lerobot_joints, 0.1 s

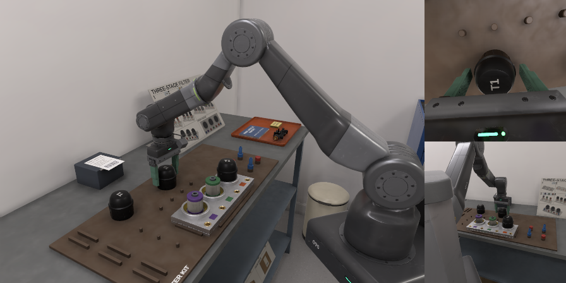R joints 41 59 61 0 61 11, 495 -464 46, 0 0 -100, 78 62 0, 86. Torso joints 493. Base. Camera 615 435 543, -28 -88 -38, -95 30 0
{"j1.pos": 40.9, "j2.pos": 58.5, "j3.pos": 60.8, "j4.pos": -0.3, "j5.pos": 60.6, "j6.pos": 10.9, "grip.pos": 79, "t1.pos": 493.4, "forward.pos": 0.0, "left.pos": 0.0, "turn_left.pos": 0.0}

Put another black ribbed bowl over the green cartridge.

{"j1.pos": 40.9, "j2.pos": 59.0, "j3.pos": 61.0, "j4.pos": -0.3, "j5.pos": 59.9, "j6.pos": 10.9, "grip.pos": 79, "t1.pos": 493.4, "forward.pos": 0.1, "left.pos": 0.0, "turn_left.pos": 0.0}
